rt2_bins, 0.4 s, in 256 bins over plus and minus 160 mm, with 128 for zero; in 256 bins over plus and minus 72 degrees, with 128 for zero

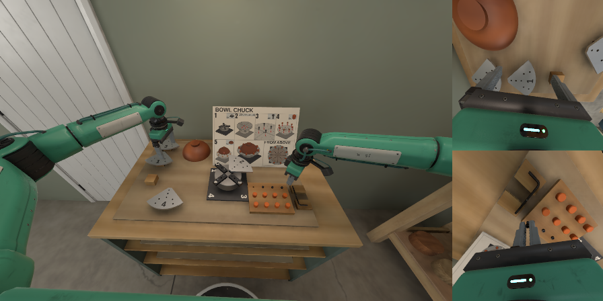R 539 -254 87, 1 0 -100, -78 63 0, 8. L 676 302 133, 0 0 -100, -99 14 0, 107. Base. Camera 140 3 604, 75 3 -66, 3 -100 0

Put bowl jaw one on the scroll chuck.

0 128 128 128 128 128 128 255 139 185 109 128 128 142 0 128 128 128
